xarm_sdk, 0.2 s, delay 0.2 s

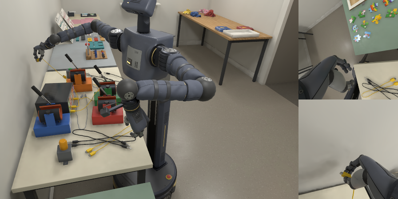R 416 -738 1082, 21 -19 -96, 45 -85 27, 6, tips 13 35 124, 22 56 126, 6 58 125, -10 43 56, -22 41 51. L 439 372 1134, -23 -63 -74, 13 -78 61, 28, tips 15 -25 124, 24 -69 126, 6 -68 125, -10 -40 66, -22 -39 60. Base. Camera 886 941 1711, -59 -62 -52, -74 68 4
right.set_servo_cartesian([415.9, -737.5, 1081.6, 164.3, -5.5, 29.2])
right.set_gripper_position(57)
right.move_thumb(13.3, 35.3, 124.1)
right.move_index(22.0, 55.7, 125.7)
right.move_middle(5.6, 57.8, 124.7)
right.move_ring(-9.9, 43.0, 56.1)
right.move_little(-21.8, 41.4, 50.9)
left.set_servo_cartesian([439.4, 372.2, 1133.6, 140.4, 15.4, -2.6])
left.set_gripper_position(248)
left.move_thumb(14.8, -25.4, 124.5)
left.move_index(24.1, -68.6, 125.9)
left.move_middle(6.4, -68.2, 124.9)
left.move_ring(-9.8, -40.4, 65.8)
left.move_little(-21.6, -39.4, 59.8)
base.move(0.0, 0.0, 0.0)

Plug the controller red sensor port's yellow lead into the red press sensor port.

right.set_servo_cartesian([405.7, -761.8, 1112.1, 164.3, -5.6, 28.8])
right.set_gripper_position(0)
right.move_thumb(15.9, 58.4, 115.1)
right.move_index(20.2, 40.2, 119.2)
right.move_middle(5.2, 48.7, 120.2)
right.move_ring(-10.1, 42.4, 55.7)
right.move_little(-21.4, 41.3, 50.9)
left.set_servo_cartesian([439.9, 372.4, 1133.6, 140.4, 15.4, -2.6])
left.move_thumb(14.8, -25.5, 124.5)
left.move_index(24.1, -69.0, 126.0)
left.move_ring(-9.7, -40.5, 65.7)
left.move_little(-21.4, -39.4, 60.2)
base.move(-0.1, 0.0, 0.0)
